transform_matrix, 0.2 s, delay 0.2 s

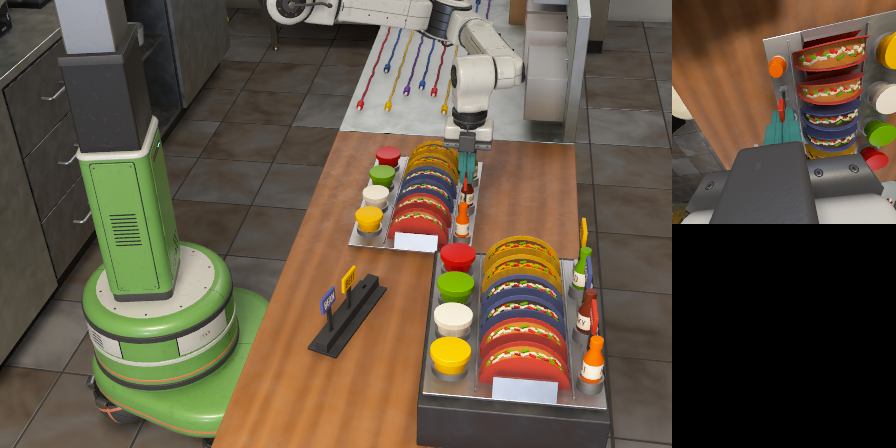R 694 -282 957, -1 -4 -100, -98 22 0, 4. Base. Camera 440 -1820 1917, -1 82 -57, 100 -2 -4
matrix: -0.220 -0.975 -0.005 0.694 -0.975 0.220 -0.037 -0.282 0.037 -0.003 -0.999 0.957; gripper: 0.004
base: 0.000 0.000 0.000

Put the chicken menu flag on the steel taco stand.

matrix: -0.220 -0.975 -0.008 0.694 -0.975 0.220 -0.029 -0.282 0.030 0.002 -1.000 0.953; gripper: 0.000
